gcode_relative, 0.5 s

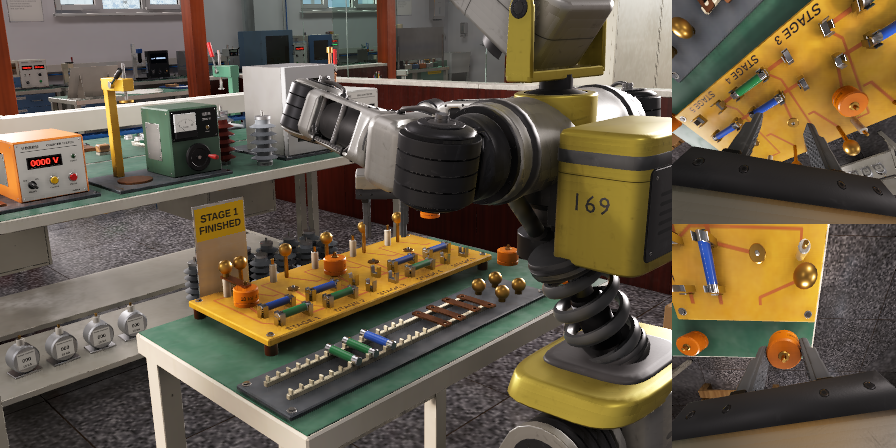R 559 -354 93, 0 0 -100, 97 26 0, 43. L 469 -120 104, 9 -9 -99, 72 69 0, 58. Base. Camera -460 820 483, 73 -63 -27, -66 -75 -3

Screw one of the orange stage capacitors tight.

T1 G91 G1 X-25.5 Y72.7 Z21.5 A-0.4 B0.0 C34.7 S32.7
T2 G91 G1 X26.3 Y53.6 Z12.2 A2.5 B2.8 C51.9 S57.5
